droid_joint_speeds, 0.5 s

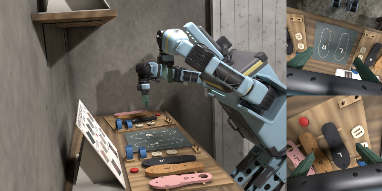R joints 126 65 -77 103 94 -104 38, 500 -379 124, 1 0 -100, 0 100 0, 110. L joints 158 4 -83 79 122 -104 80, 430 -38 311, 0 0 -100, 0 100 0, 110. Torso joints 305. Base. Camera 794 1574 559, -14 -97 -19, -99 16 -6

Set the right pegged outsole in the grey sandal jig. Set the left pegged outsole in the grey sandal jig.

[-0.03, 0.01, -0.01, 0.02, -0.02, 0.03, -0.05, 0.36, -0.03, 0.08, -0.01, 0.11, -0.02, 0.02, 0.01, 0.36, 0.000, 0.001, 0.000, 0.000]
